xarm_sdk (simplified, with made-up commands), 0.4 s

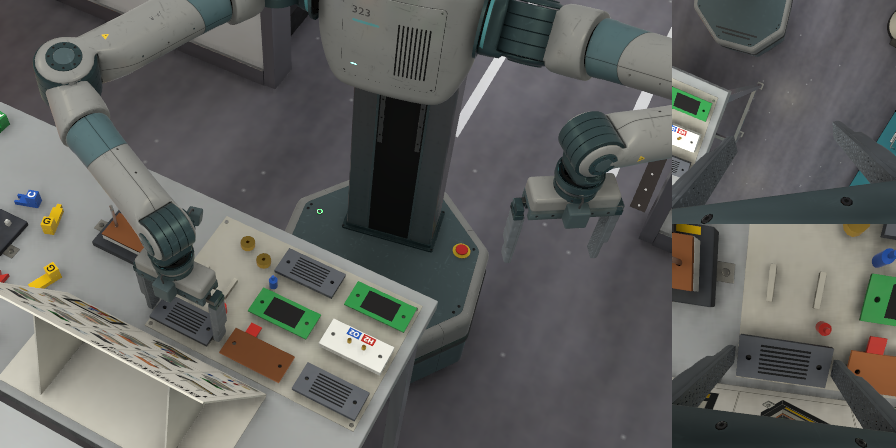R 641 -208 878, 0 0 -100, 17 99 0, 128. L 449 361 1091, 0 0 -100, -39 92 0, 128. Base. Camera 1326 264 2279, -56 -17 -81, -31 95 2
right.set_servo_cartesian([641.4, -208.3, 877.5, -179.9, 0.1, 170.4])
right.set_gripper_position(850)
left.set_servo_cartesian([449.2, 360.8, 1091.5, -180.0, 0.0, -157.3])
left.set_gripper_position(850)
base.move(0.0, 0.0, 0.0)

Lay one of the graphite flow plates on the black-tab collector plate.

right.set_servo_cartesian([641.2, -208.7, 875.1, -180.0, 0.2, 170.4])
right.set_gripper_position(759)
left.set_servo_cartesian([448.7, 360.7, 1091.7, -179.9, 0.0, -157.3])
